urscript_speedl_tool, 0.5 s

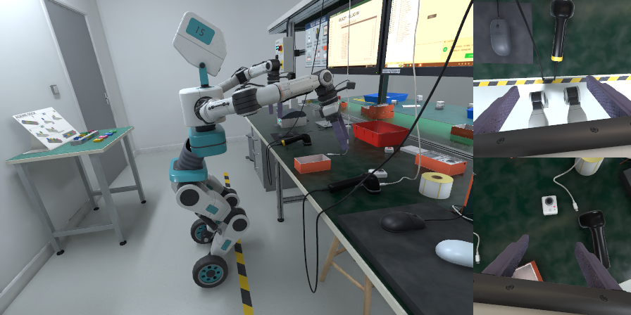R 393 309 881, 36 93 -8, -42 9 -90, 88. L 193 265 1340, 0 100 0, 21 0 -98, 128. Base. Camera 1207, -4 35 94, 99 10 0

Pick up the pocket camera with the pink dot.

speedl(in_tool([0.121, -0.034, 0.174, 0.08, 0.52, -0.43]), a=5) # right
rq_move(119) # right
speedl(in_tool([0.000, 0.000, 0.000, 0.00, 0.00, 0.00]), a=5) # left
rq_move(0) # left
set_base([0.000, 0.000, 0.000])
